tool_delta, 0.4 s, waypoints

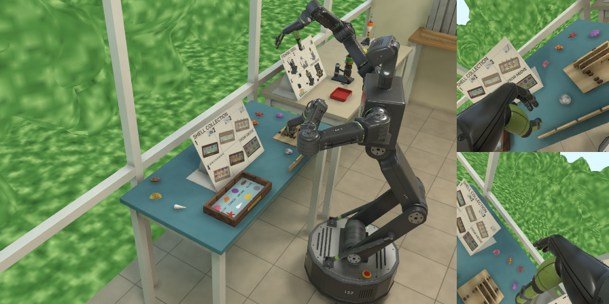R 303 887 2175, 0 100 0, -97 0 24, 96, tips 15 -12 123, 21 106 124, 4 106 125, -13 107 122, -28 104 102. L 331 1231 1897, 0 100 0, 87 0 -50, 22, tips 15 -28 124, 24 -65 125, 6 -65 125, -10 -41 66, -21 -39 59. Base. Camera 1398, 0 57 82, 100 0 0

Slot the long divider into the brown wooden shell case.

R499500500 L561528606500500509501t500500500i500500501m500500500r500500500l500500500 B500500500
